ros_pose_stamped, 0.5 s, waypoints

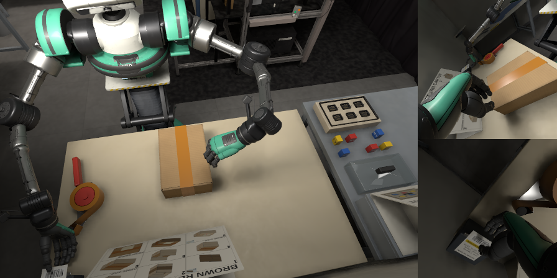R 730 -285 880, 94 0 -34, -34 -1 -94, 35, tips 15 22 125, 21 71 125, 4 72 125, -12 73 122, -27 75 109. L 505 271 1020, -1 -13 -99, -6 99 -13, 12, tips 15 -33 124, 21 -61 125, 4 -61 126, -12 -61 122, -28 -63 109. Base. Camera 846 185 1711, -50 9 -86, 17 99 0
right_pose: {position: {x: 0.7299, y: -0.2849, z: 0.8802}, orientation: {x: -0.579, y: 0.577, z: -0.410, w: 0.405}}
right_gripper: {position: 0.0347}
right_thumb: {thumb_x: 0.0150, thumb_y: 0.0220, thumb_z: 0.1246}
right_index: {index_x: 0.0210, index_y: 0.0715, index_z: 0.1250}
right_middle: {middle_x: 0.0040, middle_y: 0.0720, middle_z: 0.1252}
right_ring: {ring_x: -0.0121, ring_y: 0.0729, ring_z: 0.1215}
right_little: {little_x: -0.0271, little_y: 0.0749, little_z: 0.1095}
left_pose: {position: {x: 0.5049, y: 0.2715, z: 1.0199}, orientation: {x: 0.027, y: -0.997, z: 0.067, w: 0.009}}
left_gripper: {position: 0.0125}
left_thumb: {thumb_x: 0.0152, thumb_y: -0.0331, thumb_z: 0.1244}
left_index: {index_x: 0.0207, index_y: -0.0606, index_z: 0.1254}
left_middle: {middle_x: 0.0038, middle_y: -0.0607, middle_z: 0.1257}
left_ring: {ring_x: -0.0123, ring_y: -0.0611, ring_z: 0.1216}
left_little: {little_x: -0.0276, little_y: -0.0629, little_z: 0.1093}
base: {forward: 0.0000, left: 0.0000, turn_left: 0.000}

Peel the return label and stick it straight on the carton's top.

right_pose: {position: {x: 0.7431, y: -0.2848, z: 0.8761}, orientation: {x: -0.579, y: 0.577, z: -0.410, w: 0.405}}
right_thumb: {thumb_x: 0.0152, thumb_y: 0.0217, thumb_z: 0.1247}
right_index: {index_x: 0.0210, index_y: 0.0716, index_z: 0.1245}
right_middle: {middle_x: 0.0040, middle_y: 0.0719, middle_z: 0.1252}
right_ring: {ring_x: -0.0122, ring_y: 0.0733, ring_z: 0.1215}
right_little: {little_x: -0.0271, little_y: 0.0747, little_z: 0.1095}
left_pose: {position: {x: 0.5049, y: 0.2714, z: 1.0199}, orientation: {x: 0.027, y: -0.997, z: 0.067, w: 0.009}}
left_gripper: {position: 0.0130}
left_thumb: {thumb_x: 0.0150, thumb_y: -0.0328, thumb_z: 0.1242}
left_index: {index_x: 0.0212, index_y: -0.0604, index_z: 0.1252}
left_middle: {middle_x: 0.0038, middle_y: -0.0606, middle_z: 0.1257}
left_ring: {ring_x: -0.0123, ring_y: -0.0612, ring_z: 0.1217}
left_little: {little_x: -0.0277, little_y: -0.0635, little_z: 0.1093}
